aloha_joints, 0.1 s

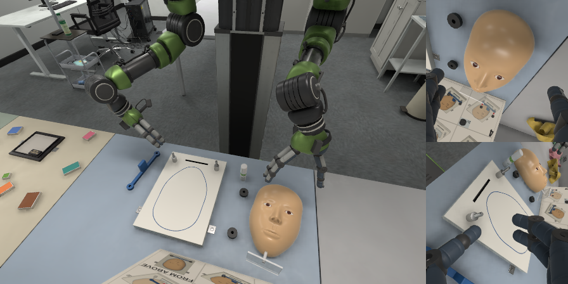R joints 30 -14 96 10 -103 -87, 327 -220 923, 19 77 -61, 57 42 71, 39, tips 0 -29 145, 12 27 147, -12 27 147. L joints -11 -23 112 -34 -85 -55, 381 223 942, 40 -10 -91, -21 96 -20, 126, tips 0 75 145, 12 -74 147, -12 -74 147. Torso joints 822. Base. Camera 736 121 1425, -65 -23 -72, -28 96 -5
[-0.186, -0.402, 1.951, -0.597, -1.482, -0.962, 1.00, 0.000, 0.075, 0.145, 0.012, -0.074, 0.147, -0.012, -0.074, 0.147, 0.521, -0.241, 1.682, 0.169, -1.798, -1.516, 0.31, 0.000, -0.029, 0.145, 0.012, 0.027, 0.147, -0.012, 0.027, 0.147, 0.822, 0.000, 0.000, 0.000]

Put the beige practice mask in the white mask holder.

[-0.374, -0.435, 1.953, -0.762, -1.450, -1.034, 1.00, 0.000, 0.075, 0.145, 0.012, -0.074, 0.147, -0.012, -0.074, 0.147, 0.507, -0.245, 1.692, 0.153, -1.790, -1.543, 0.32, 0.000, -0.029, 0.145, 0.012, 0.028, 0.146, -0.012, 0.028, 0.146, 0.822, 0.000, 0.000, 0.000]
